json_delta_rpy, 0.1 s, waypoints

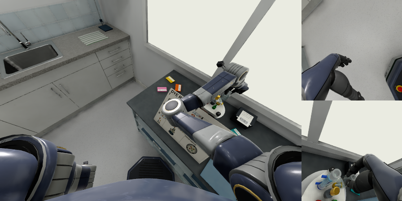R 519 -453 1086, 4 -8 -100, 34 -94 9, 8, tips 15 33 124, 23 51 124, 6 60 126, -10 43 56, -22 42 50. L 29 468 594, -38 -44 -81, -38 -72 57, 96, tips 15 12 123, 21 -106 124, 4 -106 125, -13 -107 122, -28 -104 102. Base. Camera 105 4 1571, 57 2 -82, 4 -100 0

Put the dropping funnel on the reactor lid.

{"right": {"position": {"x": -0.2, "y": 0.1, "z": -0.3}, "rotation": {"roll": 0.4, "pitch": 0.0, "yaw": 0.3}, "grip": 0.06, "thumb": {"thumb_x": 0.0, "thumb_y": -1.0, "thumb_z": 0.0}, "index": {"index_x": 0.0, "index_y": 1.0, "index_z": 0.0}, "middle": {"middle_x": -0.1, "middle_y": 1.0, "middle_z": 0.0}, "ring": {"ring_x": -0.1, "ring_y": 0.1, "ring_z": -0.1}, "little": {"little_x": 0.3, "little_y": 0.0, "little_z": -0.1}}, "left": {"position": {"x": -0.2, "y": -0.2, "z": 0.2}, "rotation": {"roll": -0.2, "pitch": 0.2, "yaw": 0.2}}, "base": {"forward": 0.0, "left": -0.1, "turn_left": 0.0}}
